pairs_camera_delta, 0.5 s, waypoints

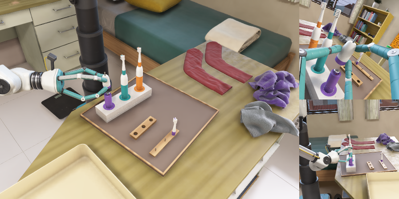R -155 -59 838, 100 2 8, 4 74 -67, 30, tips 0 -23 199, 18 9 198, -19 9 198. Camera 690, 4 -74 -67

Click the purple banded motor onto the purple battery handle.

position x=-1 y=+11 z=+11 rotation rx=-5.4 ry=+0.3 rz=-2.0 grip=-15 thumb thumb_x=+0 thumb_y=+23 thumb_z=-7 index index_x=-14 index_y=-19 index_z=-7 middle middle_x=+11 middle_y=-17 middle_z=-6
